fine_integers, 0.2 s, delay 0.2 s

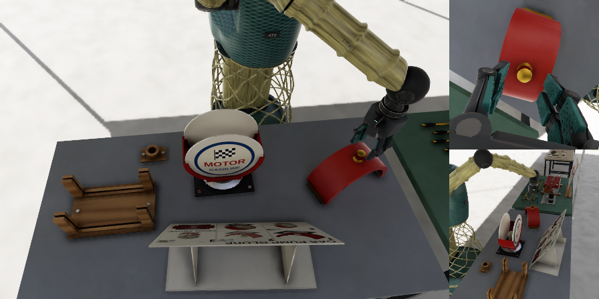R 762 149 204, 0 0 -100, -95 -31 0, 54. Camera 1211 -341 913, -57 9 -82, 14 99 1
76153,14869,20409,-25426,18431,29,5387

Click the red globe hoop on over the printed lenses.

76343,14609,16454,-25424,18437,29,4801
